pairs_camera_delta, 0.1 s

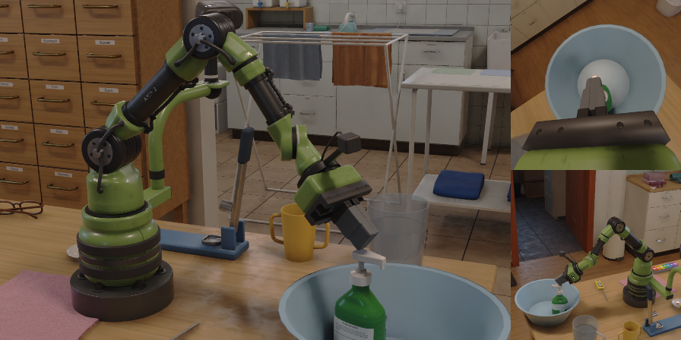R 152 92 998, 54 74 -40, -75 20 -64, 0. Camera 564, -2 -96 -28

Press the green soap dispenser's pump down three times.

position x=+0 y=+3 z=+1 grip=+1
